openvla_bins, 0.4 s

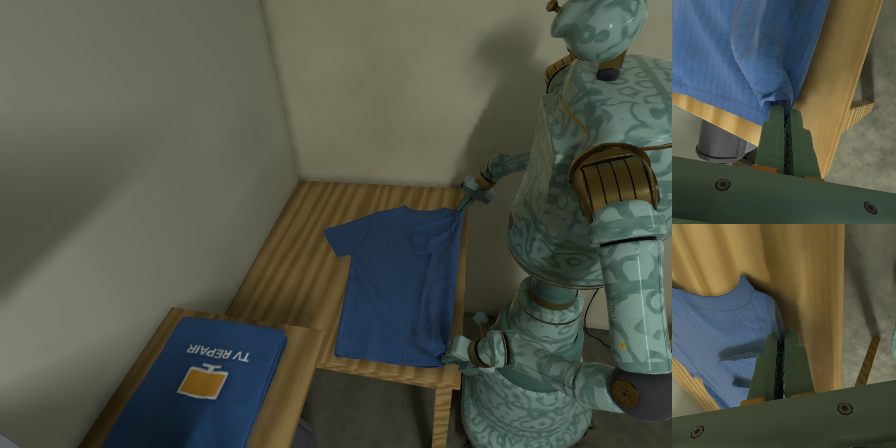R 460 -57 1541, -47 68 55, 87 46 17, 4. L 293 355 1092, -36 39 85, 86 49 15, 3. Base. Camera 1042, -12 -76 -64

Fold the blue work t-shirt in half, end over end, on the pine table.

129 129 129 128 129 127 12 129 129 129 128 128 128 12 128 128 128
